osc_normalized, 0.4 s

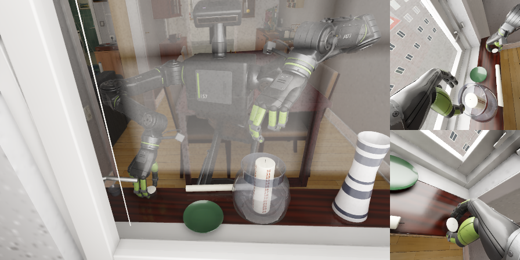R 547 -55 18, 0 0 -100, 100 0 0, 34, tips 15 20 124, 24 69 125, 6 68 126, -10 40 66, -22 39 59. L 481 292 266, -1 0 -100, -87 50 1, 51, tips 15 -14 125, 24 -80 126, 7 -80 126, -10 -40 66, -21 -39 59. Camera 984 358 544, -78 -41 -48, -43 90 -7

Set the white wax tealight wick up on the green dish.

[-0.003, 0.004, 0.043, 0.000, 0.000, 0.000, 0.64, -0.001, 0.049, -0.005, -0.006, -0.031, -0.005, 0.000, 0.013, -0.004, 0.000, 0.000, -0.018, 0.005, 0.006, -0.012, 0.000, 0.000, 0.000, 0.000, 0.000, 0.000, -0.05, 0.000, 0.000, 0.000, 0.000, 0.000, 0.000, 0.000, 0.000, 0.000, 0.000, 0.000, 0.000, 0.000, 0.000, 0.000]
